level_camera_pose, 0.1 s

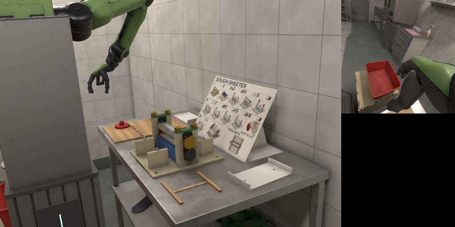R -363 293 1455, -9 97 -22, -94 -1 35, 71, tips 15 5 124, 23 91 126, 6 91 125, -10 41 66. Base. Camera 533, -2 28 96, 100 6 0
R409573614491597478406499535071t500500500i500500500m500500500r500500500 B500500500

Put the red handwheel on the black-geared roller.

R412571621486596476412499548048t500513500i500489500m500488500r500500499
